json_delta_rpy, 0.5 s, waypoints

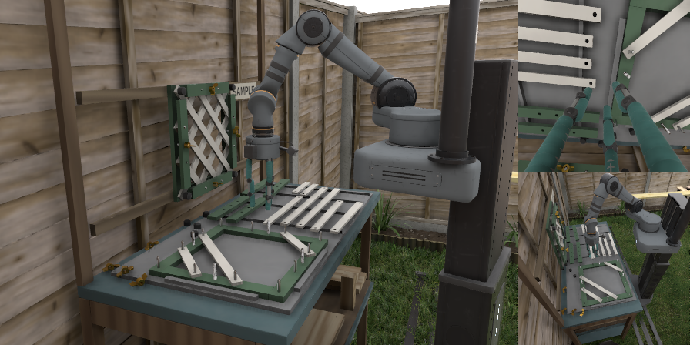R 471 86 100, 1 1 -100, -88 48 0, 48. Base. Camera -268 1095 476, 58 -78 -22, -80 -60 -1

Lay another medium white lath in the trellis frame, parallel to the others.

{"arm": {"position": {"x": 30.8, "y": -169.9, "z": -11.7}, "rotation": {"roll": -0.6, "pitch": 0.1, "yaw": -18.1}, "grip": 0.40}}
